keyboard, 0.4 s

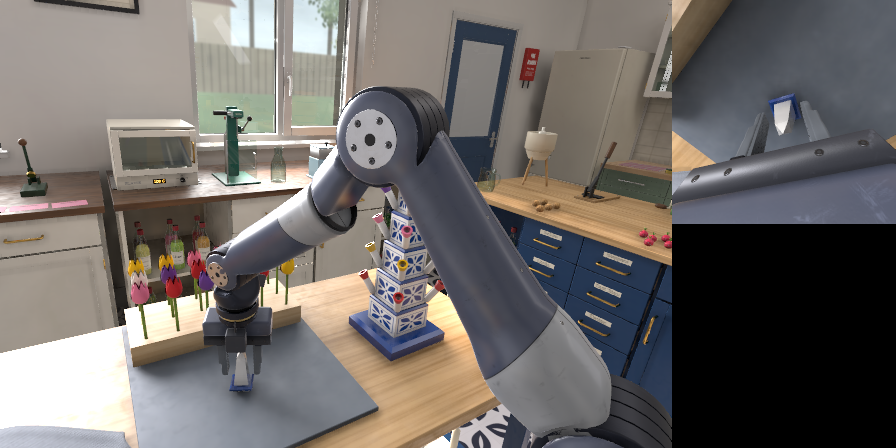R -146 497 595, -1 99 13, 100 0 8, 46. Base. Camera 553, 2 34 94, 100 -5 0

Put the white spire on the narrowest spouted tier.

> f5 x36
